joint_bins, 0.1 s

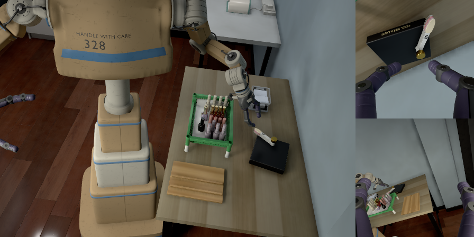R joints 34 49 -3 87 -78 38 154, 428 -247 478, 23 97 -7, 87 -24 -43, 126, tips 0 -74 146, 0 74 147. L joints -41 15 46 124 -45 -68 -19, 140 578 159, 20 49 -85, -75 63 19, 40, tips 0 29 146, 0 -28 147. Torso joints 634. Base. Camera 1113 33 1123, -71 15 -69, 14 99 7

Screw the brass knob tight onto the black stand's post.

128 128 128 127 128 128 127 255 128 128 128 128 128 128 120 130 111 131 173 127 106 81 128 128 128 128 128 128 129 128 128 128
